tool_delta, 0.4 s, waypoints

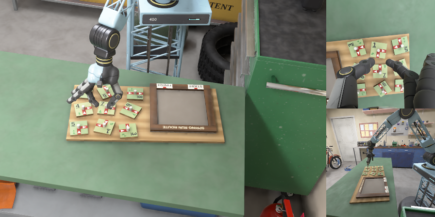R -148 1190 1128, -3 97 -23, -99 -1 12, 29, tips 0 -28 176, 30 122 159, 0 25 178, -30 122 159. Base. Camera 1320, 5 73 68, 100 -7 0

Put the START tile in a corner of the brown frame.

R507496509496505504501t500500500i500504496m500500500r500504496 B500500500
